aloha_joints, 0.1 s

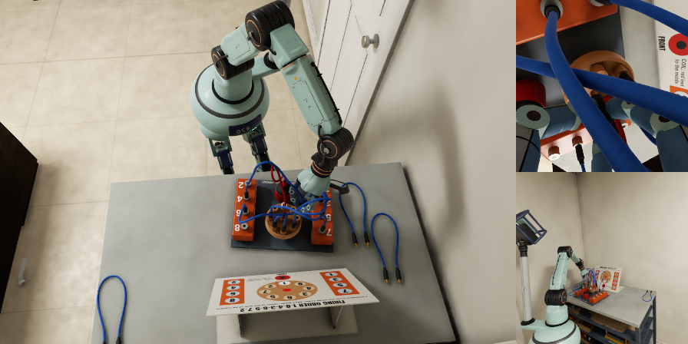R joints -6 24 91 -28 57 95, 538 -33 168, 11 -36 -93, 26 -89 38, 8, tips 0 -13 146, 10 6 145, -10 5 145. Torso joints 272. Base. Camera 907 -359 1213, -44 21 -87, 44 90 0
[-0.112, 0.416, 1.585, -0.481, 0.987, 1.661, 0.06, 0.000, -0.013, 0.146, 0.010, 0.006, 0.145, -0.010, 0.005, 0.145, 0.272, 0.000, 0.000, 0.000]

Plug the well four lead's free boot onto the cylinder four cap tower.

[-0.091, 0.452, 1.535, -0.494, 0.997, 1.679, 0.07, 0.000, 0.007, 0.134, -0.014, -0.008, 0.127, 0.014, -0.008, 0.127, 0.272, 0.000, 0.000, 0.000]
